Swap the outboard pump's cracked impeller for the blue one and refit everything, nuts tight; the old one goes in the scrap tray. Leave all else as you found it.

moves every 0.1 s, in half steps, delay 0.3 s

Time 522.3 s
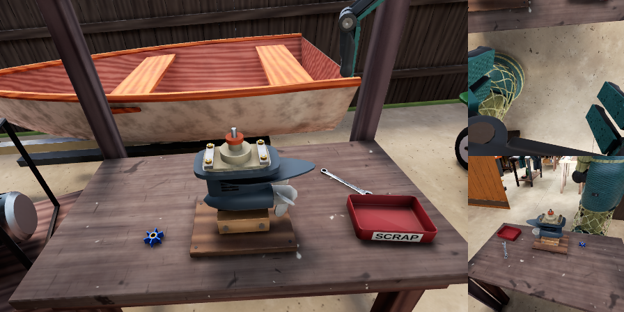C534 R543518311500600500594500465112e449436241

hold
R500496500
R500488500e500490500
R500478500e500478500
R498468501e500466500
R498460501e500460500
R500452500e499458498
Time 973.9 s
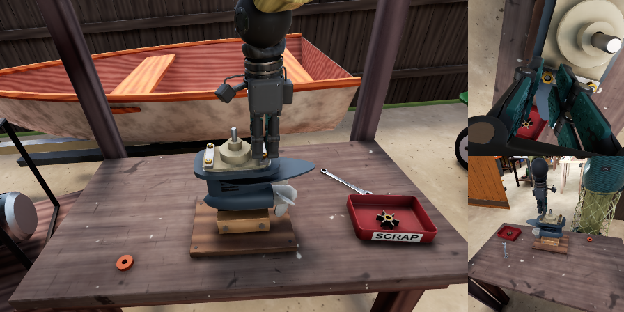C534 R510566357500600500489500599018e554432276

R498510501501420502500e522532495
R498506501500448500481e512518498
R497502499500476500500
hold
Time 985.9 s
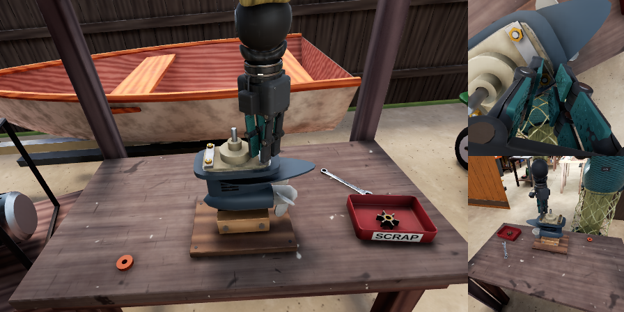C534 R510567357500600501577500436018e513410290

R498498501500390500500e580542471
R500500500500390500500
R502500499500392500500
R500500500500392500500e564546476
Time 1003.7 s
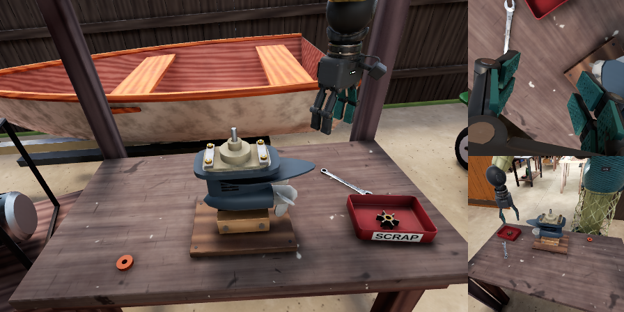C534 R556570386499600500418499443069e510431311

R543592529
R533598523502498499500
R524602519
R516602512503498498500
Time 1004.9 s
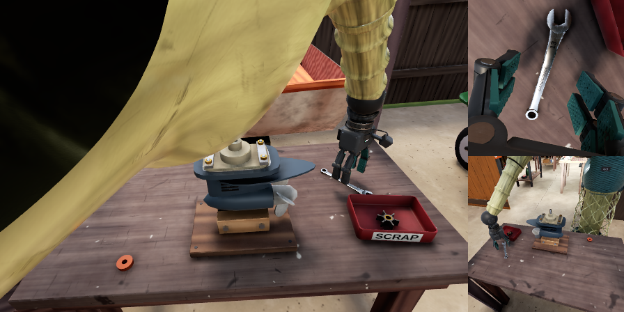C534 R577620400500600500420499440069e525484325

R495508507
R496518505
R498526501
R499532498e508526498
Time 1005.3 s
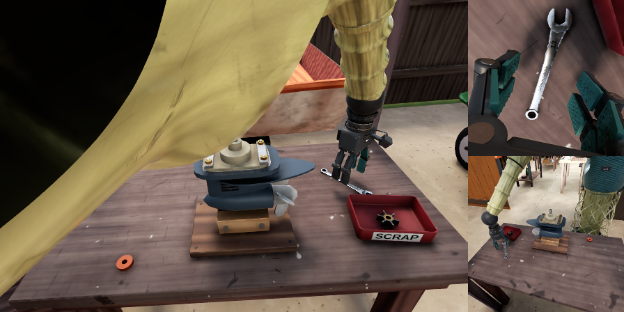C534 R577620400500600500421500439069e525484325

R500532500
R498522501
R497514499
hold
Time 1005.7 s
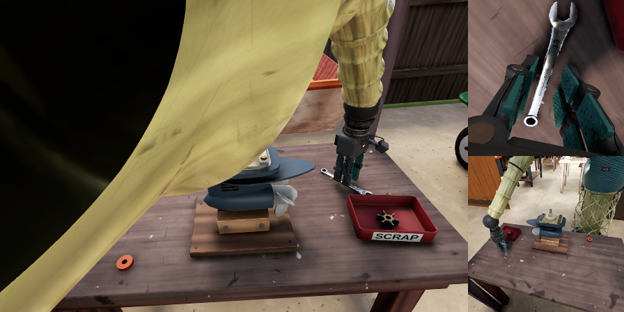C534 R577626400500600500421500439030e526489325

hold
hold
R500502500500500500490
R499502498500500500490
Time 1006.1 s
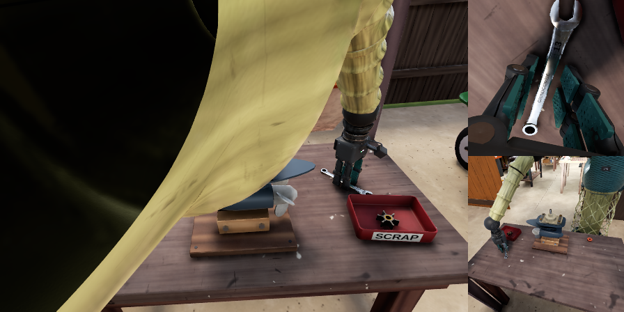C534 R577629401500600500421500439030e526492325

R499502498500498500490
R500502500500498500480
R500502500500500500500
hold
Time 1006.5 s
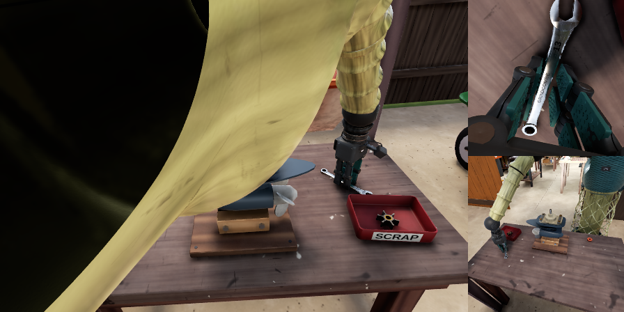C534 R577629401500600500421500439020e526492325

hold
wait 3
R500492500
R500478500500496500500
R498452501500470500500
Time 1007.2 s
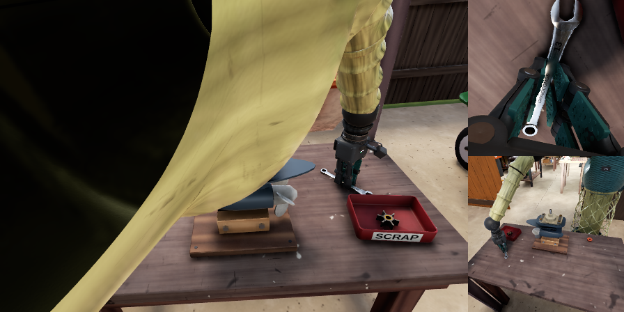C534 R577629401500600500421500439013e526492325

R496432500500442500500
R495418498500420500500
R494416497500404500500
R492418498498398501500
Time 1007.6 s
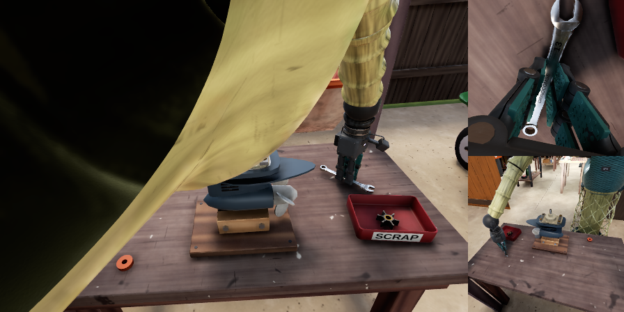C534 R577623401500600500431500427013e526488325

R490424499498398501500e531444462
R487428501500398500500e535450460
R485432497500398500500
R483432498500398500500
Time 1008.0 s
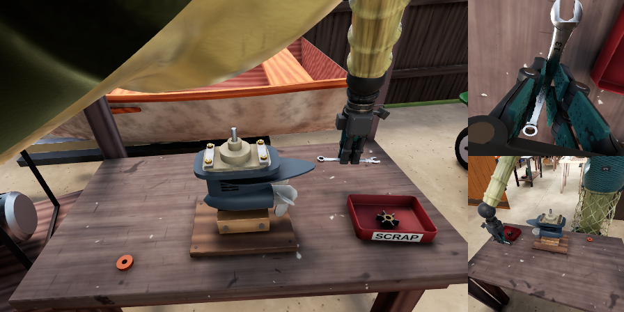C534 R575605400500600500496500400013e531472319

R480436497498398501500
R476440497498398501500
R474442498500398500500
R473446497500398500500e530476463
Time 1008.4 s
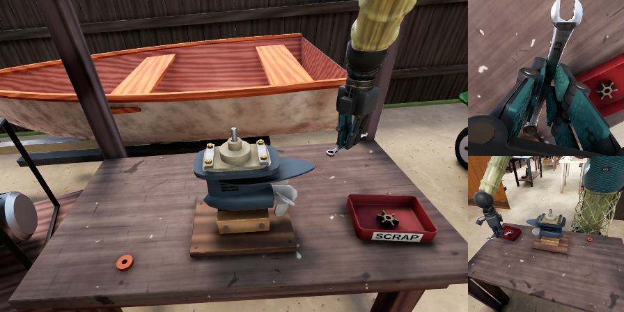C534 R572590400500600501567500426013e538461310

R468446495500398500500e530478463
R463450495500398500500e524478466
R459452496500398500500e522482469
R456456495500398500500e523488471
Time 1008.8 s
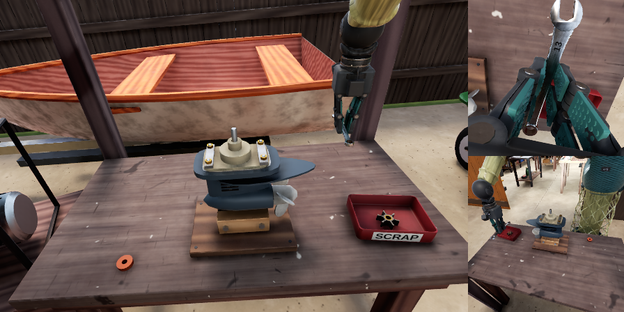C534 R566578399500600500600500494013e544454303

R451460495498398501500e519490473
R449466494498398501500e517492477
R442470495500398500500e516496480
R437476494500398500500
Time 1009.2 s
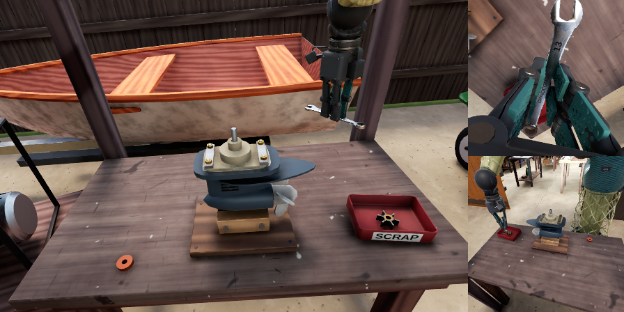C534 R557568398500600500575499566013e549450295

R433480491500398500500
R429486491498398501500
R424492492498398501500e510510494
R417498491498398501500e509514500
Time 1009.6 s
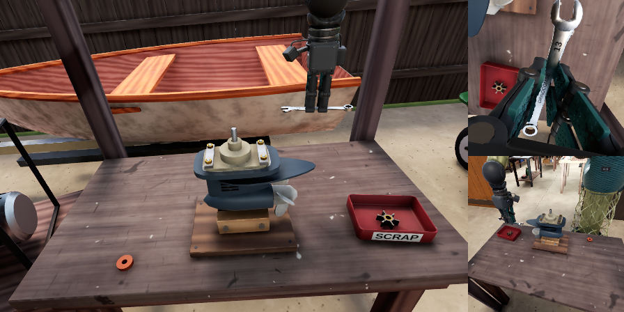C534 R544562397501600500507500600013e552448291

R419506490501402502500e505514504
R434516493501424502500e500516509
R454524496498446501500e500520512
R476532497498472501500
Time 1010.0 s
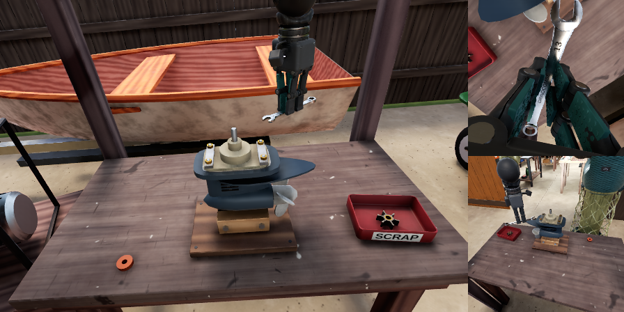C534 R528561394501600500436501577013e554450290

R493534499501492502500
R500520500
hold
hold
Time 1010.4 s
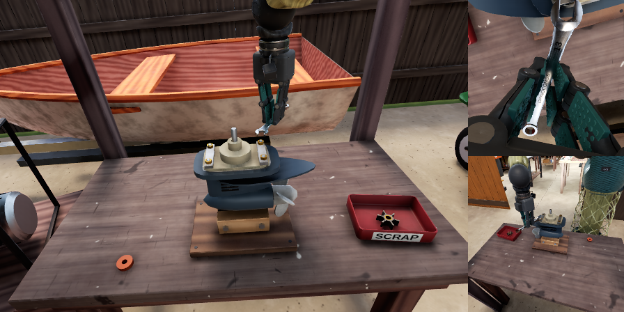C534 R519567393500600500414500550013e554453293

R498500497
R497502495
R497500490
R495498487
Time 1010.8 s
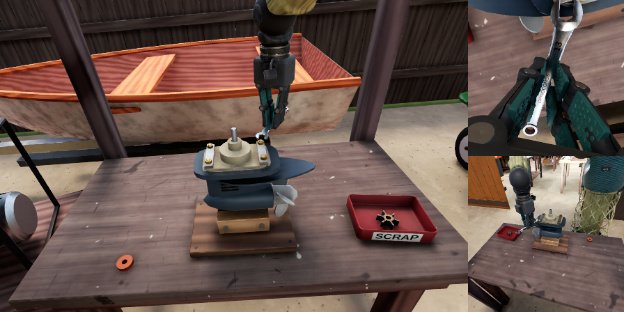C534 R520569393500600500414500551013e554454293

R494498485
R494498485
hold
hold
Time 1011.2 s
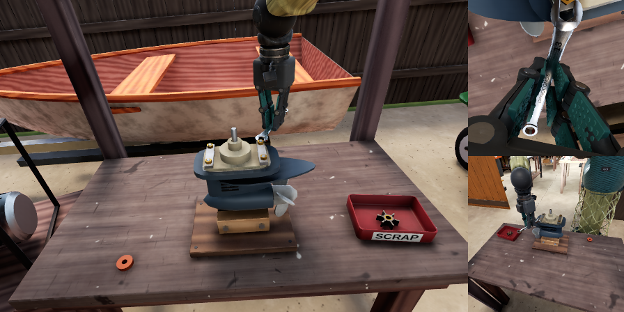C534 R519569391500600501414500550013e554454292

R499500498
hold
hold
hold
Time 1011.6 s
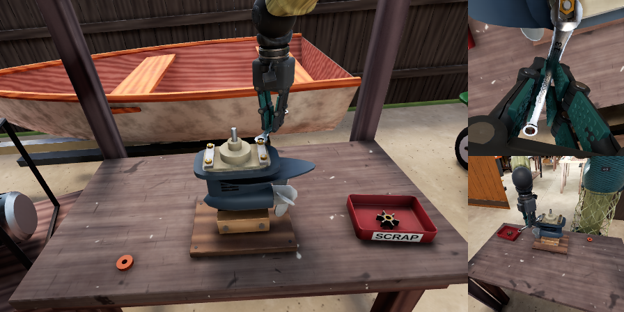C534 R519569390500600500414500551013e555453291

R496500493
R498500488500502500500
R508500482500522500500
R520500478500542500500
R523500471497552499500e508486482
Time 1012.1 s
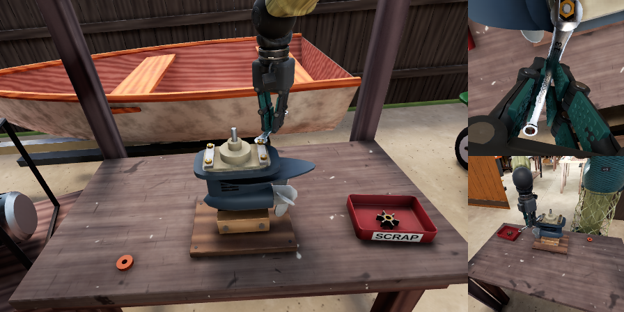C534 R519569389500600500414500551013e555453291

R523500467497556499500
R519500464497560499500
R515500462497560499500
R512498459496560500500
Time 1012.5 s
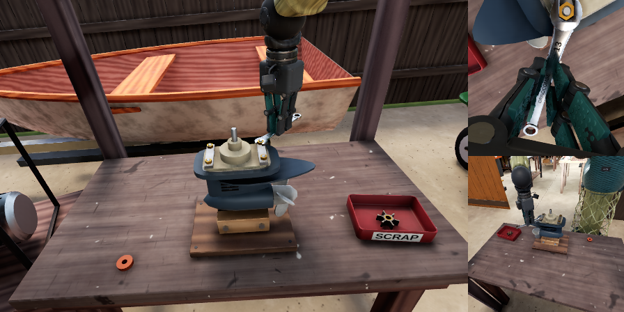C534 R523569385500600502433499574013e557450288

R509498458496560500500e499478482
R503498457497562502500
R499498457497562502500
R495498457497562502500
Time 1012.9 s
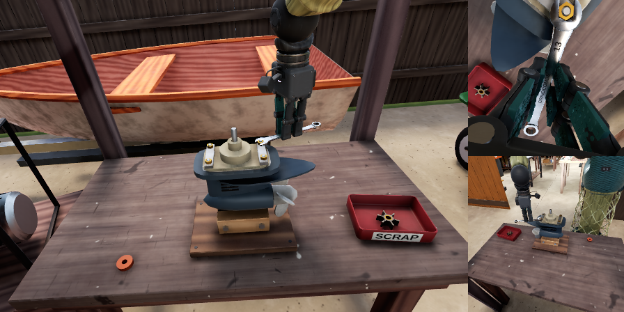C534 R527569379500600502470498595013e557445283

R490498457495562503500
R486498458495564503500e484470493
R482498460495564503500e483470494
R478498460497566504500e476468497
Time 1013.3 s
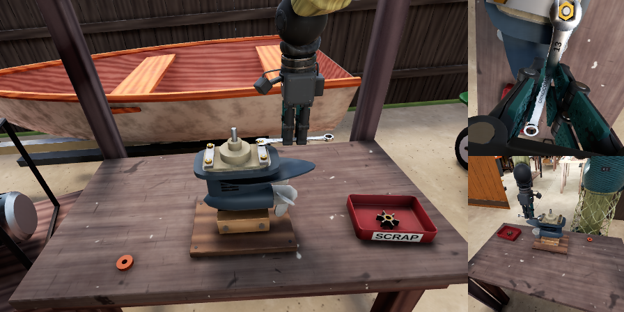C534 R528570371501600502511497599013e555438280

R472498463497566504500e470466500
R470498466497566504500e466466505
R467498470496562505500e465468508
R475498480496544505500e479482507
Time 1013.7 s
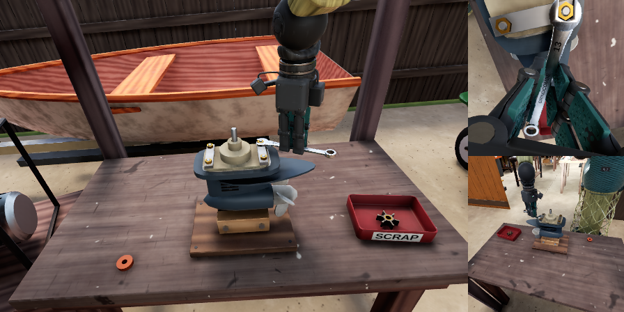C534 R526570363502600502551497586013e551431278

Re497496502
R488498495497514504500
hold
R489498497499510503500
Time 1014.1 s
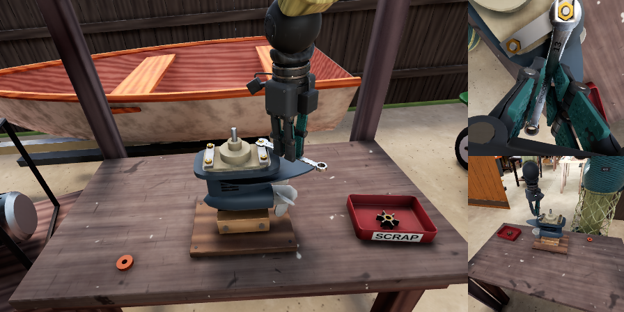C534 R523570359502600501574498567013e544424279

R495498498499502503500
R499498503499492503500
R500498504499492503500
R499496503
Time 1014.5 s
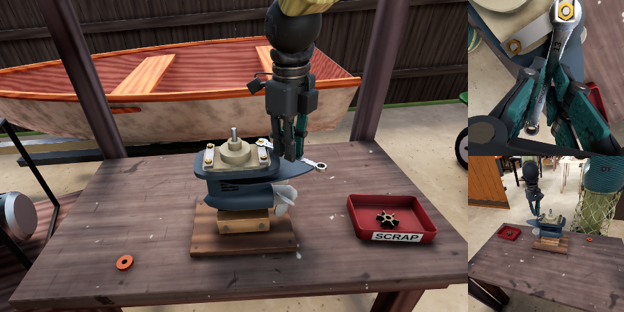C534 R523570359501600501574499567013e544424279

R498480501
R497464504500496500500
R504460516500476500500
R513466532500454500500
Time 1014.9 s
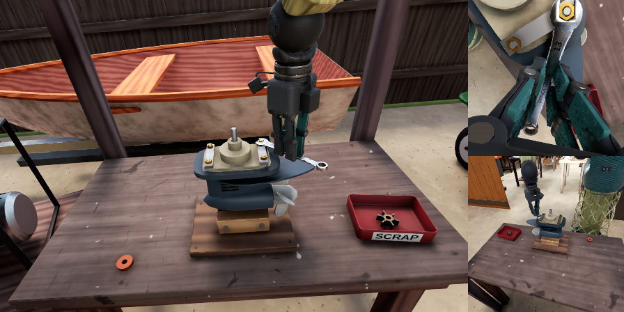C534 R523569359500600500571500570013e546426279

R522480547500430500500e541544496
R526492559500414500500e544560505
R526502563500410500500e537564516
R525506562503412501500
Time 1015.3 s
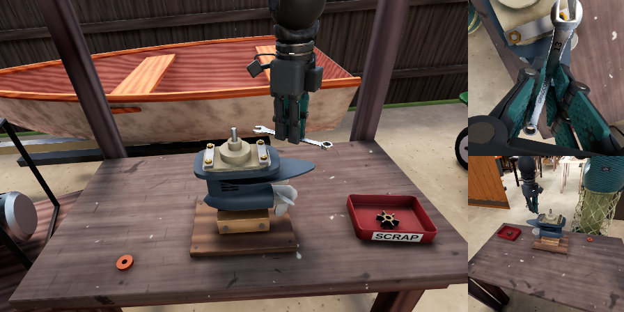C534 R525561364500600500552500585013e549426276

R519516547503430501500
R511524528502454499500
R503530514502476499500
R498532505
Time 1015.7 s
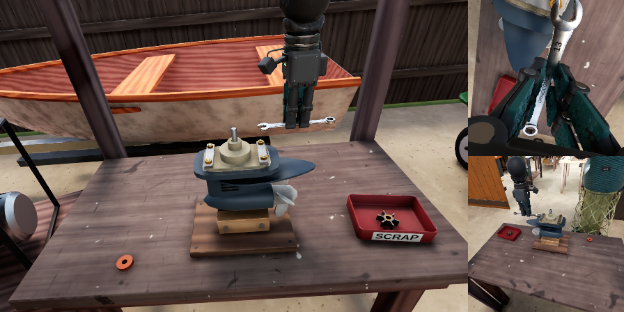C534 R530562378499600500489500599013e557440279

R498520501
R499506498500500500500
hold
hold
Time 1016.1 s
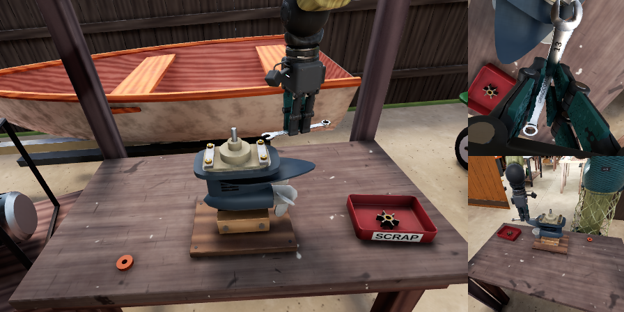C534 R531569380500600500474500597013e558446283

R496500500500498500500
R493502499500494500500
R491502496
R487500493
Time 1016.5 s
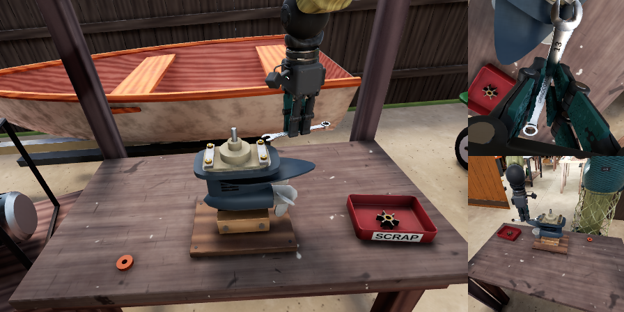C534 R531569380500600500474500596013e558446283

R486498492
R486498492
hold
R497500499
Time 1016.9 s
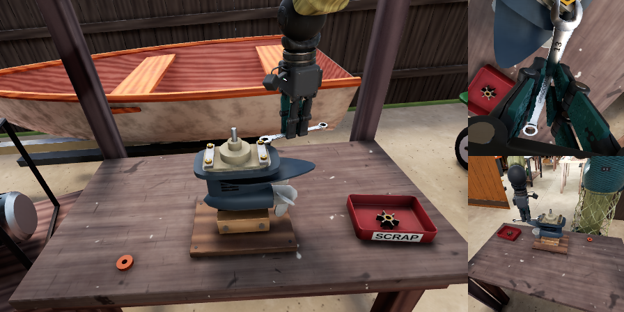C534 R529569379500600500471500596013e558446283

hold
hold
R494498497e502502499
R488500491500502500500e501500497
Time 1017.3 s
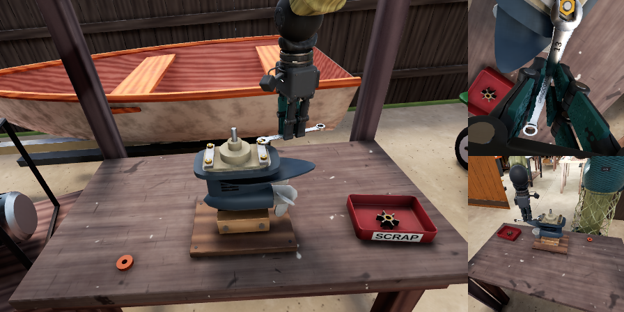C534 R528570379500600500471500596013e557445283

R492500486500512500500e500494496
R496500481500522500500e498488492
R498498476499528498500e498486492
R497498470497538499500e495482491
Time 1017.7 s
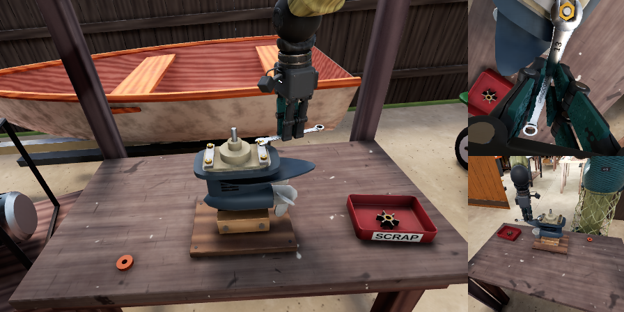C534 R527570378500600501473499596013e557445283

R496498468496542500500
R495498466496544500500
R493498467496544500500
R490498466497544502500
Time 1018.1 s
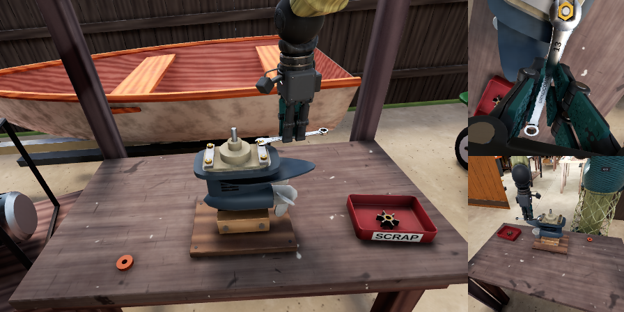C534 R528570375500600502489498599013e558443281

R489498467495542503500
R489498472495538503500
R489498476495528503500
R490498483495520503500
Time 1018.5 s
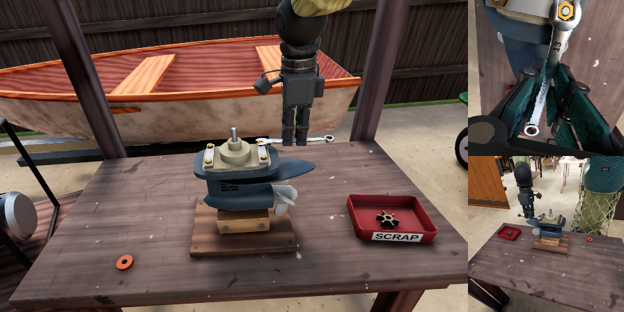C534 R528570371501600503513497599013e556438279

hold
hold
R490498483497520502500
R490498478497526502500e500496496
R491498480495524503500e501498497
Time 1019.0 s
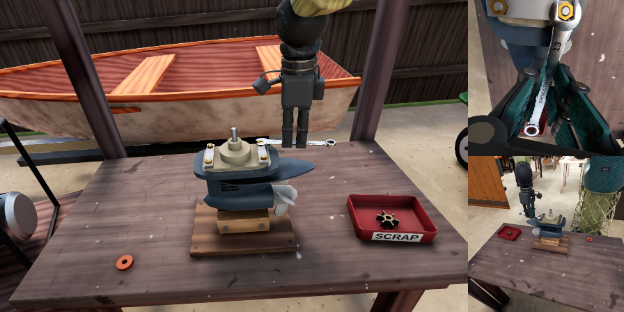C534 R528570369501600502521498598013e554436279

R491498484
hold
hold
R490498483497522502500
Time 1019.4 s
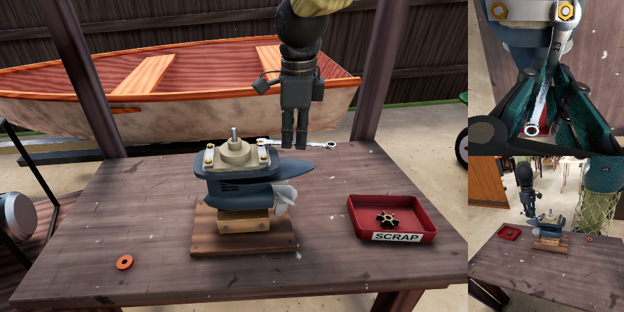C534 R528570368501600502527498596013e554435278

R488498479497528502500
hold
R489498481
R489498481495522503500
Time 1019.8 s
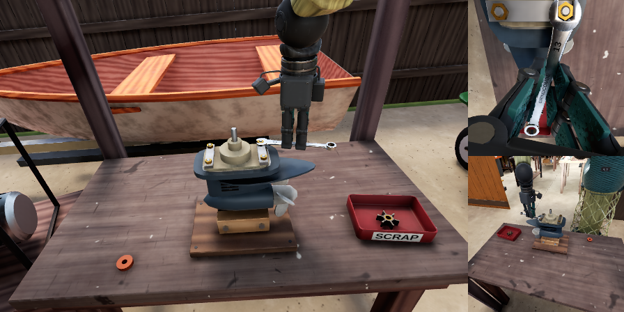C534 R527570368501600502529498596013e554435278

hold
R490498483495518503500
R493498492495504503500
R498500501495490503500
R499500503497492502500
R498496501
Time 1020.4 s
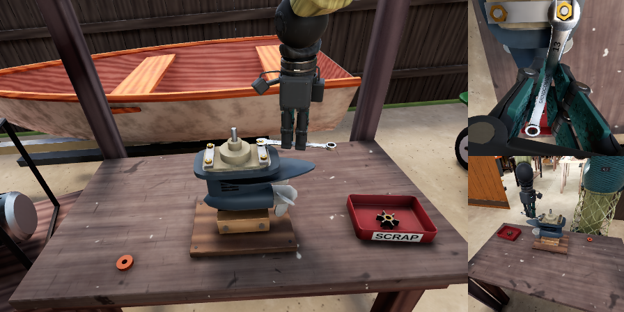C534 R527570368501600502530497595014e554434278

R497480499
R499462498500492500500
R506456494500464500500e524502466
R515466490500438500500e539518460
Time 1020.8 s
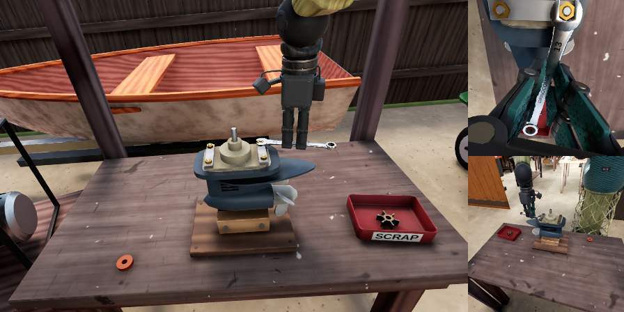C534 R528570368500600500526500597013e555436279

R519496489498430501500e539530471
R517524493498438501500e530536488
R505538497500462500500
R500534500502486499500
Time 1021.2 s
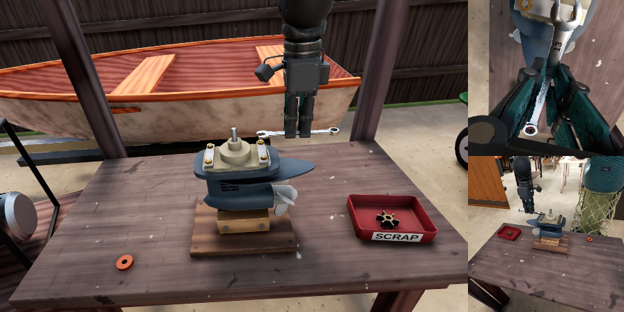C534 R529562367500600501500499600013e559436273

R497520499
hold
hold
hold
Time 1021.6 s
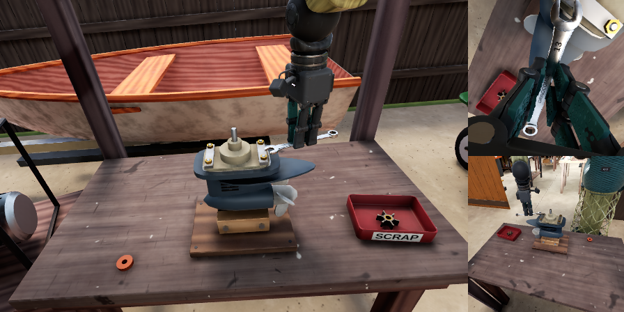C534 R531568366500600500470500595013e563442273

R497498499
R495498496
R492498493
R489498492
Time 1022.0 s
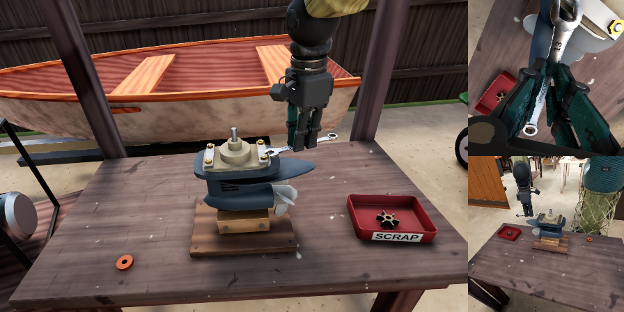C534 R531569366500600500470500595013e563443273

R487500493
R484500493498498501500
hold
R496498497
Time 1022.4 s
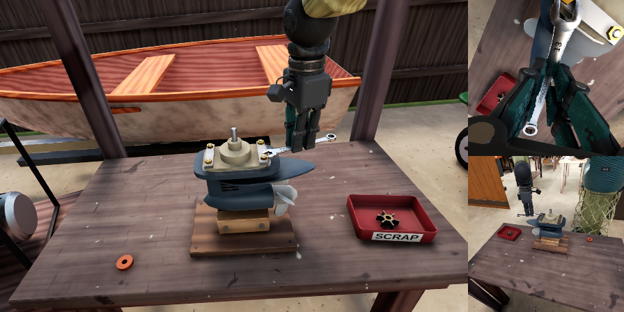C534 R530569365500600501471499596013e563442273

hold
hold
R494500497
R488502491500504500500
R493500479500524500500
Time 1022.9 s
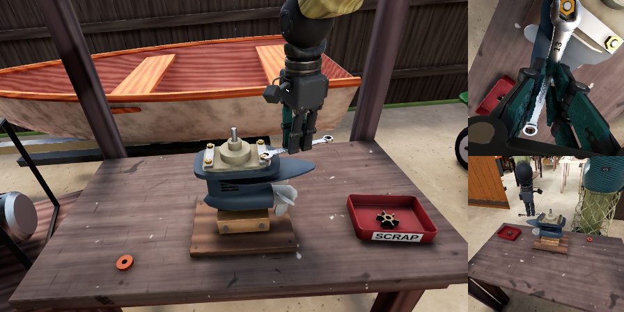C534 R528569364500600500470500595013e562442273

R499498466500544500500e497480483
R497498458497556499500e495474482
R495498457498560501500e490472485
R488498458497562502500e484468488
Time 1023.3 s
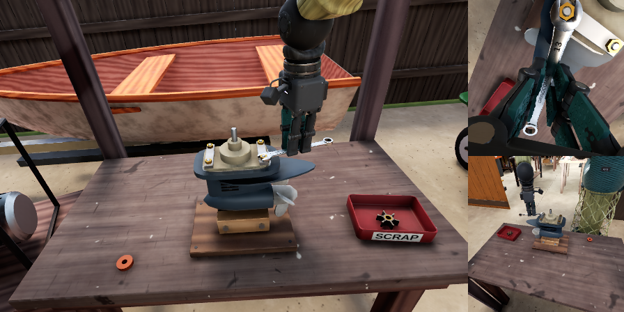C534 R528570362500600501477499597013e562440272

R484498459497562502500e479468496
R480498461497562502500e477466497
R474498462497564502500e472464499
R471498464497564504500e468464504
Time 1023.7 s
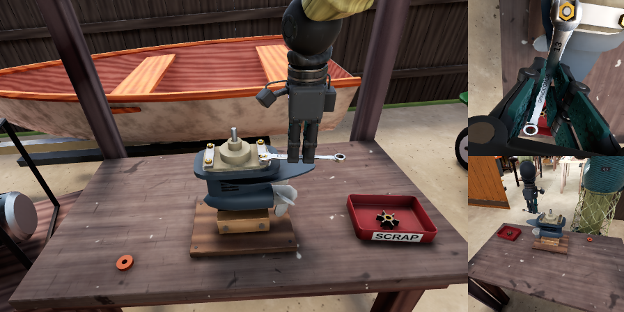C534 R528570354501600502521498598013e559433269

R466498468497564504500e462462510
R464496472497566504500e459464513
R459496475497568504500e452464517
R457496480499568503500e448464522
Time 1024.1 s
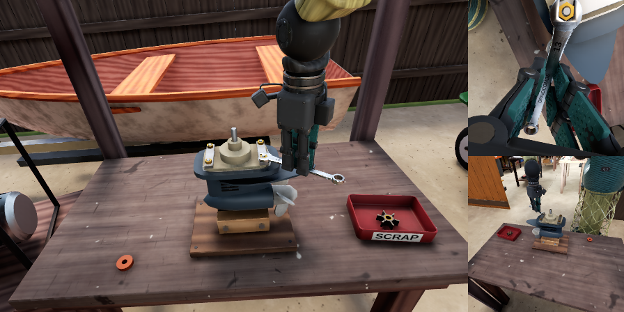C534 R525570346501600501562498578013e552424269

R455496484499568503500e445468524
R454496491500568504500e441470526
R451496495500568504500e436472529
R451496502500570504500e435476531
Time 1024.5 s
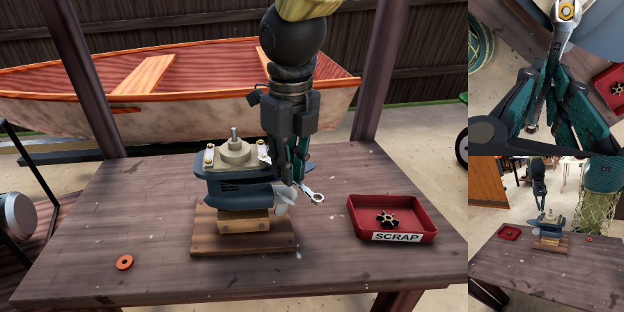C534 R518570341502600501591498542013e541416273

R451496507500570504500e437480531
R452498513502570503500e437482531
R454498516502570503500e440486529
R462498519502558503500e454492521
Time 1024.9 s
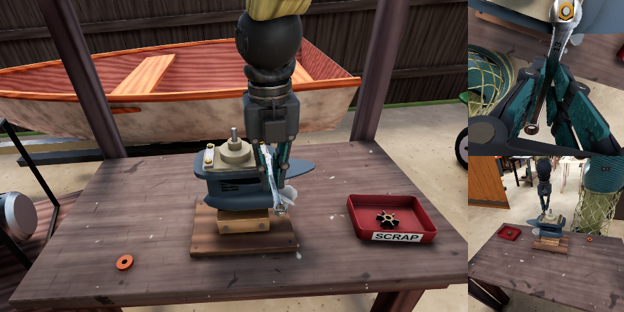C534 R510570339502600500600498498013e525409280

R473498517504542503500
R483498514504528503500
hold
hold
